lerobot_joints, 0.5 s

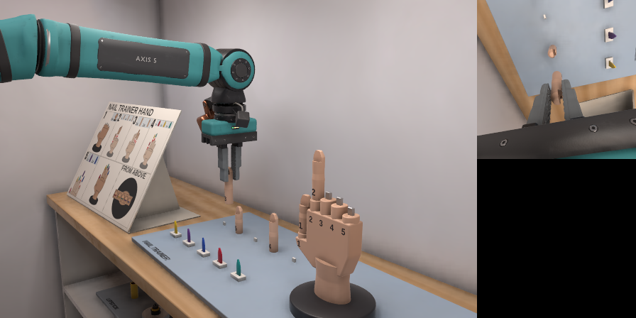R joints -34 -7 103 2 83 -89, 492 303 133, -2 3 -100, -84 -54 0, 17. Camera 525 -694 363, -1 98 -19, 100 1 -2
{"j1.pos": -34.2, "j2.pos": -6.9, "j3.pos": 103.4, "j4.pos": 2.1, "j5.pos": 83.2, "j6.pos": -88.7, "grip.pos": 16}

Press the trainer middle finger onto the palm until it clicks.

{"j1.pos": -22.2, "j2.pos": -5.3, "j3.pos": 93.5, "j4.pos": 1.9, "j5.pos": 92.1, "j6.pos": -100.3, "grip.pos": 0}
